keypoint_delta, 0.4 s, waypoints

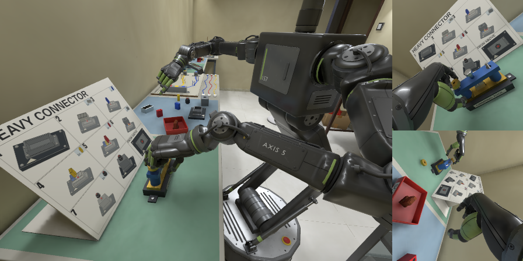R -146 252 777, -57 81 -11, -4 -17 -98, 33, tips 15 13 124, 15 80 126, 6 43 74, -10 40 66, -22 39 60. L -94 335 368, -35 94 4, 93 35 -12, 30, tips 15 -17 124, 14 -82 125, 7 -43 73, -10 -41 64, -21 -40 57. Base. Camera 427, 1 51 86, 100 -2 0

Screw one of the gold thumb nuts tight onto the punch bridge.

R501500500499500505499498496t500500500i500500500m499500500l500500500 L533499510493498500501500497t499501500i501509500m500500502r500500502l500501502
